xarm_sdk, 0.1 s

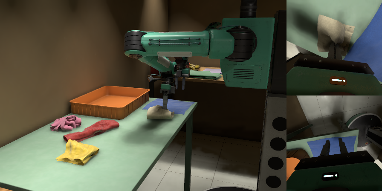R 428 -289 85, 0 0 -100, -100 1 0, 30. L 429 42 50, 1 27 -96, 14 -96 -26, 2. Base. Camera 19 1396 489, 35 -90 -26, -93 -36 -1
right.set_servo_cartesian([428.4, -288.9, 85.2, -180.0, 0.3, -90.6])
right.set_gripper_position(231)
left.set_servo_cartesian([428.9, 41.9, 50.3, -164.9, -2.9, 7.5])
left.set_gripper_position(13)
base.move(0.0, 0.0, 0.0)

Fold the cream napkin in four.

right.set_servo_cartesian([428.4, -288.9, 85.1, -180.0, 0.2, -90.6])
left.set_servo_cartesian([427.8, 34.5, 44.0, -162.0, -2.9, 6.3])
left.set_gripper_position(25)
